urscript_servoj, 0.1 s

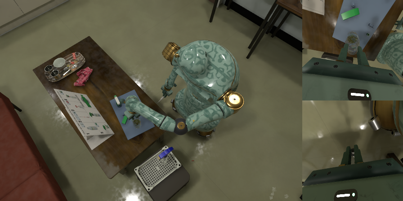R joints -12 12 -6 72 2 -19 18, 175 -311 180, 22 -5 -97, -3 100 -6, 11. L joints 114 -12 -79 61 -138 115 -56, 614 -126 698, 1 -7 -100, -100 -1 -1, 28. Torso joints 23. Base. Camera 802 340 1866, -26 -37 -89, -77 64 -4
servoj([-0.2147, 0.2065, -0.1009, 1.2528, 0.0424, -0.3398, 0.3159]) # right
rq_move(230) # right
servoj([1.9870, -0.2024, -1.3766, 1.0678, -2.4153, 2.0112, -0.9773]) # left
rq_move(191) # left
set_torso([0.023])
set_base([0.000, 0.000, 0.0000])

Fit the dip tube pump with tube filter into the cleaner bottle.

rq_move(255) # right
servoj([2.0313, -0.1716, -1.3675, 1.1352, -2.3905, 2.0564, -0.9680]) # left
rq_move(255) # left
set_base([0.000, 0.000, -0.0003])
